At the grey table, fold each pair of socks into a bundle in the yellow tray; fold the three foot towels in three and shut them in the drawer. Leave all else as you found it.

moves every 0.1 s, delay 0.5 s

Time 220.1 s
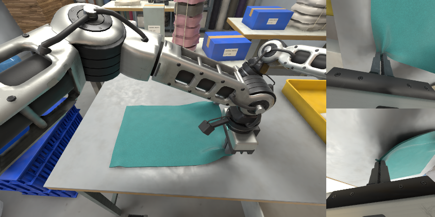C545 R548590347451587502494499400003e609533283 L549598303512599500506500600005e474521304 E503546

L498497499
hold
hold
hold
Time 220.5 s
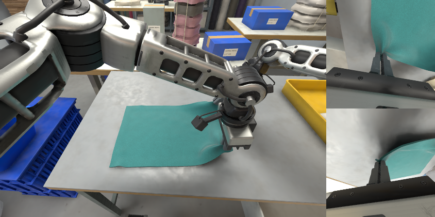C545 R548590347451587502494499400003e609533283 L545593303518598499506500600005e466517307 E503546

R495495500500500498500 L496495500500500497500
R489491500500500495500 L491490499500500495500
R484486500500500493500 L486485499499500492500
R481484501500500492500 L484483499499500491500
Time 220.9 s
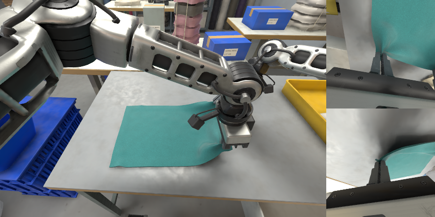C545 R548590347451587502494499400003e609533283 L545592303520598499506500600005e465516307 E503546

R479484501500500492500 L482483499499500490500
R478486501500500492500 L480485499499500490500
R476489501499500492500 L478488500499500491500
R475492502499500492500 L476491501499500492500
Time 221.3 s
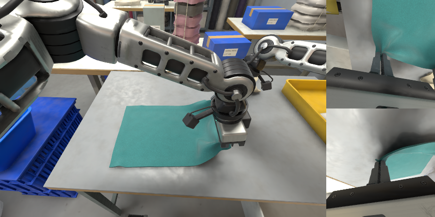C545 R544587347456590502494500400003e606530285 L541588303527596499506500600005e457514308 E503546

R475495502500500492500 L475495502499500493495
R474497501500500492500 L474497502500500494500
R473499501500500492500 L474499501500500494500e463504492
R473501502500500492500 L474502501499500493500e463507490
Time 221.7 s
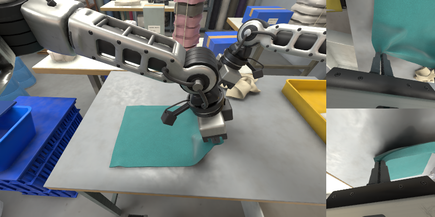C545 R536581347466594502494500400003e601525290 L534582302539592498506500600005e445513309 E503546

R474504502499500492500 L474504501499500493500
R474505502499500492500 L475505501499500493500
R475508501500500491500 L476508501500500493500
R476511501500500491500 L476511501500500493500
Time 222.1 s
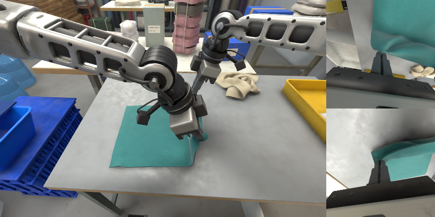C545 R523579348479598501495500400003e586520298 L521579303550587498505500600003e423515306 E503546

R478514501500500491500 L478514501499500492500
R479516501500500491500 L480516501499500492500
R482519501500500491500 L482519501499500492500
R485521501500500491500 L485521501500500492500
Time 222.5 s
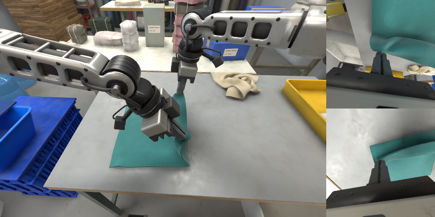C545 R513581349490600500495500400003e575519302 L511581304558581497505500600003e411518302 E503546

R489524501500500491500 L489523501500500492500
R492524501500500491500 L492524500499500492500
R495521500500500492500 L495521500499500493500
R496515500500500494500 L497515501500500495500
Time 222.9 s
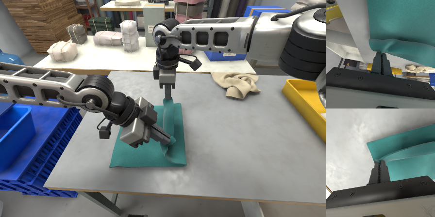C545 R502589349506600500495500400003e554522305 L501589304569573496505500600003e395529293 E503546

L499507501
R500502500 L500502500
hold
hold
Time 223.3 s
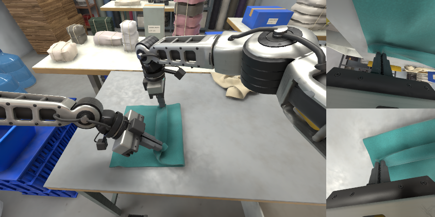C545 R498599349520598499495500400003e541529304 L497598304577564496505500600003e390539287 E503546

R499497500 L500496500500501498500
R499492500499500499500 L499491499499501497500
R498488500 L499487499499500497500
R498485501500500498500 L499484499500500496500
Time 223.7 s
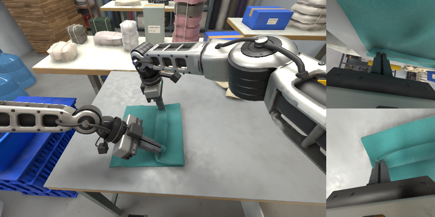C545 R498600350522598499495501400003e538530303 L497600304578562496505500600003e389541286 E503546

R499483501 L498483499500500495500
R498483500500500498500 L498484499499500495500
R499487500 L499487499499501497500
R499491500 L500491500500501498500
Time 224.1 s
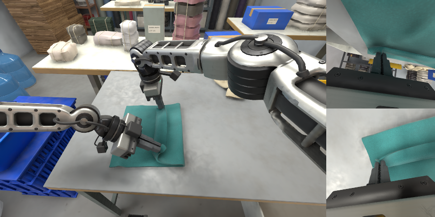C545 R497597350523597499495500400003e537529303 L497597304580560495506500600003e388541284 E503546

R500495500499501500500 L500495500
hold
hold
hold
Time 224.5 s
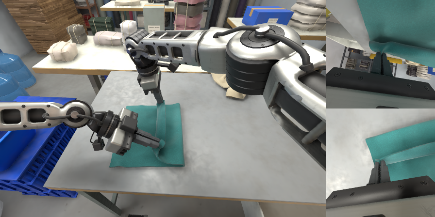C545 R497591350525597499495500400003e536526303 L496591304583555495506500600003e386541281 E503546

hold
hold
R500500501
hold
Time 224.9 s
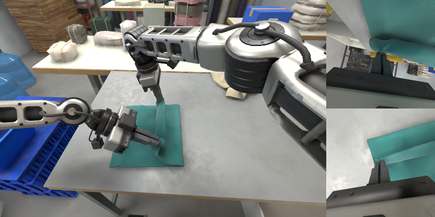C545 R497589350525597498494499400003e535525302 L496589304584554495506500600003e385541281 E503546

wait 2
R505495500501500503500 L505495500500500503500e505488509
R511490500501500507500 L510489500500500507500e511480517
R515483499500500510500 L513483501500500511500e515474521
R516479499500500512500 L514480500500500513500
R517478498501500513500e546482499 L516479500501500514500
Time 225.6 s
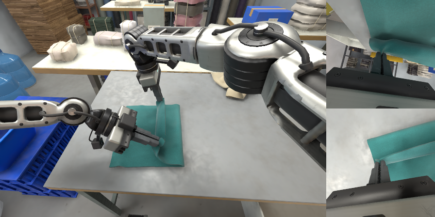C545 R497589350525597498494499400003e535526302 L496589304584554495506500600003e385541281 E503546

R519480498501500514500 L518481500501499514500
R521484498500500514500 L520485500501499514500e536466523
R524489499500500514500 L522490500500500515500
R527495499501500513500 L525495499500500513500
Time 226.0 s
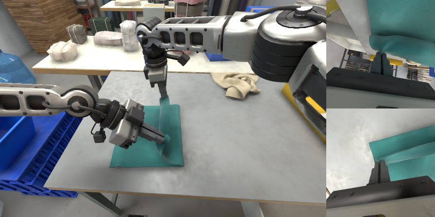C545 R502584350515599499494500400003e546521304 L500584304577564495506501600003e389534287 E503546

R528499498501500511500 L527498498501500510500
R528500498500500510500 L528499498501500508500
R528500499500500509500 L529500499500500508500
R528502499500500509500 L528503499500500508500
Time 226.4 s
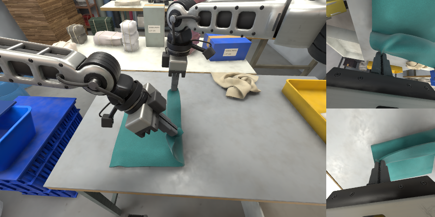C545 R512575349491600501494500400003e572515302 L510576304559581496506500600003e407516300 E503546

R527505498500500509500 L527506498501500508500
R526510498500500509500 L526510498501500507500
R524515499500500508500 L524515499500500507500
R522518499500500508500 L522519499500500507500
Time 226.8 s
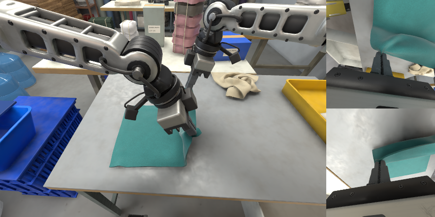C545 R524575349475597502494501400003e589519296 L522575303547588497505500600003e426509306 E503546

R521520499500500508500 L521519499501500507500
R521520499501500509500 L521520499501500507500e536504497
R520521499501500509500 L519521499500500507500
R518522499500500509500 L518522499500500507500
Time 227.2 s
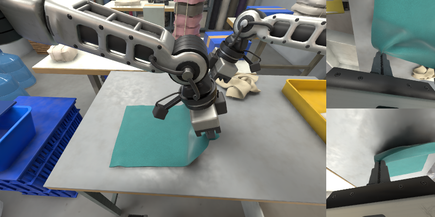C545 R536579348462593502494500400003e601525290 L533580303536593498505501600003e444509308 E503546

R516523500500500509500 L517523499501500507500
R515524500501500508500 L515525499501500507500
R514525499501500508500 L513525499501500507500
R510520499500500507500 L509520499500500506500
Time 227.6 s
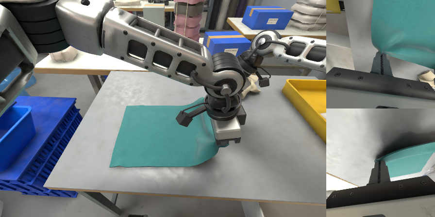C545 R545588347451587503495500400003e608533284 L542589302525597498505501600003e460512307 E503546

R506515500500500505500 L506514499500500504500
R503507500 L503508500500500502500
hold
R500500500
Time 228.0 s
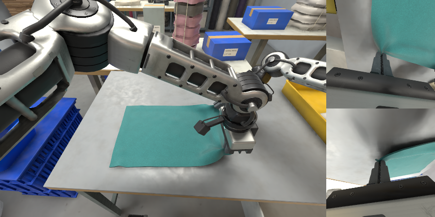C545 R551598347440580504495501400003e611540279 L549599302514599499505500600003e474519304 E503546

hold
R500501500500500500514 L500500500500500500518
R500501503500501501500 L500501496501500500500
R500502505500501501517 L499501492501501500536e501501500
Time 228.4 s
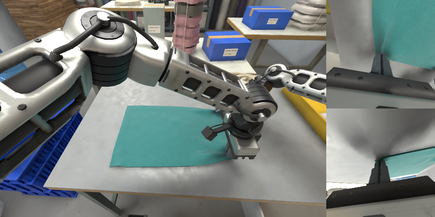C545 R553602347436577504495500400003e611543279 L551604302510599499505501600003e478522303 E503546

R500501507500498499500e493497508 L499500490500502500500e498503501
R500498508500495497497 L499498491500504500500
R501494505500492493500 L499494494500509500500
R502491501501488490500 L499490498500512501495
R503488500501486490500 L499488500500513500500
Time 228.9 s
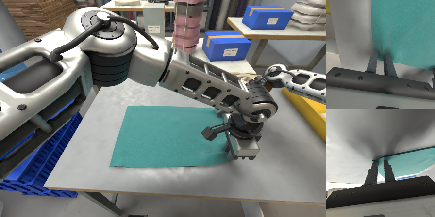C545 R553603348436576504494500400030e610544279 L551604300510599500506500600035e478522303 E503546

R503489499501486490500 L499488500500514500500
R501493499502486492500 L499492500500515500500
R501497499504485494500 L500496500501516500500
R501499499505484496500 L500499500501516501500
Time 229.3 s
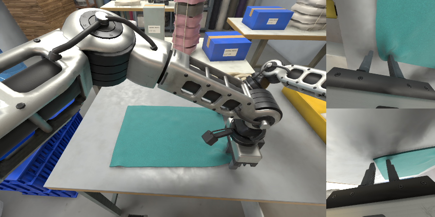C545 R554601350441581498504501400029e606541284 L550602297510599499515500599038e477522303 E503546

R500499499506484496500 L500499500502516501497
R500499500506485496500 L500499500502516500500
R500499499506485497500 L500499500501516500500
R500500499506484497500 L500499500501516500500
